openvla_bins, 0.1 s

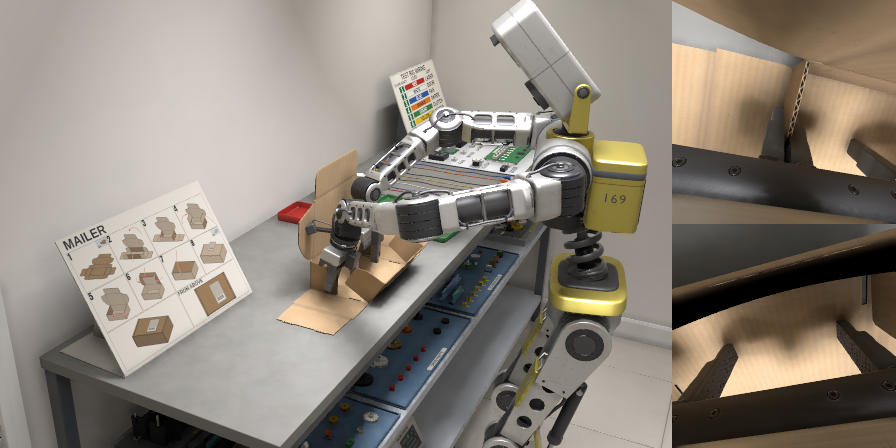R 74 110 1911, -1 92 39, 48 -34 81, 109. L -14 148 1790, -25 84 49, 47 -34 82, 3. Base. Camera 1699, 0 -92 -38

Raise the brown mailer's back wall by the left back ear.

128 128 128 128 128 128 255 128 128 128 128 128 128 7 128 128 128
